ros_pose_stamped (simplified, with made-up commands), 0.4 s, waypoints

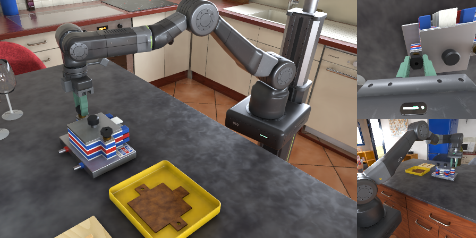R 706 -337 121, 0 0 -100, 19 98 0, 28. Base. Camera 1164 431 628, -66 -54 -53, -65 76 4
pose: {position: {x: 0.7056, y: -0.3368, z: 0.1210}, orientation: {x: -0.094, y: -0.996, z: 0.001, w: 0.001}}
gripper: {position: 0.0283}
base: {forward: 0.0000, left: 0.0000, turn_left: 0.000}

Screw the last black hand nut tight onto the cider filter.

pose: {position: {x: 0.7057, y: -0.3366, z: 0.1210}, orientation: {x: -0.076, y: -0.997, z: 0.000, w: 0.002}}
gripper: {position: 0.0464}
base: {forward: -0.0003, left: -0.0005, turn_left: 0.000}
